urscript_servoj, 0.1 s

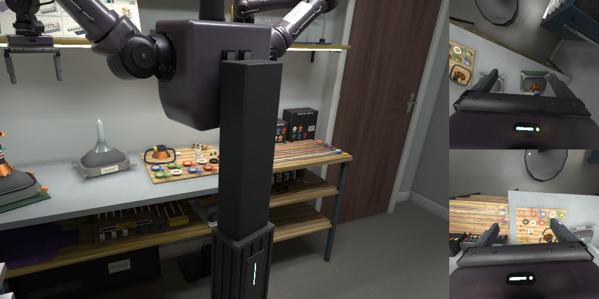R joints 27 134 -5 135 -77 47 139, 286 -362 505, 0 0 -100, 19 98 0, 110. L joints -10 139 16 106 -74 45 125, 428 365 518, 0 0 -100, 0 100 0, 110. Torso joints 898. Base. Camera -634 570 661, 69 -63 -36, -67 -74 3
servoj([0.4789, 2.3471, -0.0796, 2.3559, -1.3413, 0.8134, 2.4231]) # right
rq_move(0) # right
servoj([-0.1775, 2.4180, 0.2853, 1.8522, -1.2937, 0.7924, 2.1755]) # left
rq_move(0) # left
set_torso([0.898])
set_base([0.000, 0.000, 0.0000])

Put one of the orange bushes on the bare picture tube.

servoj([0.4777, 2.3478, -0.0776, 2.3556, -1.3413, 0.8146, 2.4237]) # right
servoj([-0.1749, 2.3918, 0.2707, 1.8599, -1.2714, 0.7632, 2.1547]) # left
